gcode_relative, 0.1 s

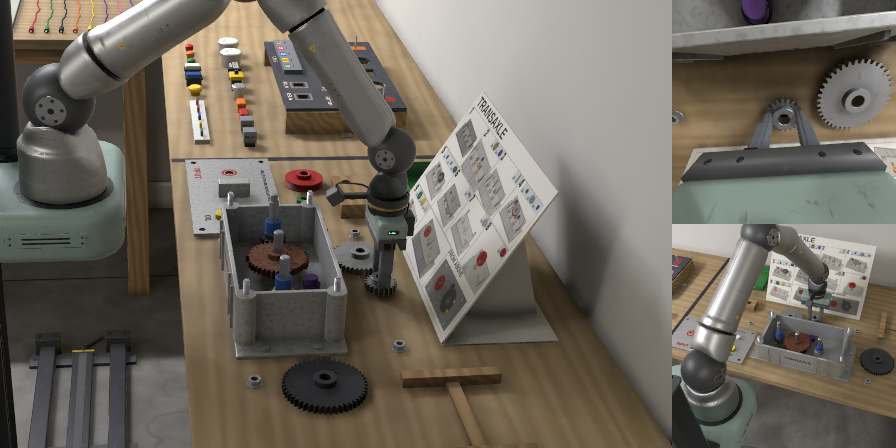R 563 -179 32, 0 0 -100, -1 100 0, 33. Camera 173 -1766 957, 17 87 -46, 99 -16 6

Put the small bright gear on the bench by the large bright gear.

G91 G1 X-0.1 Y0.2 Z-2.0 A0.0 B0.0 C0.0 S0.3
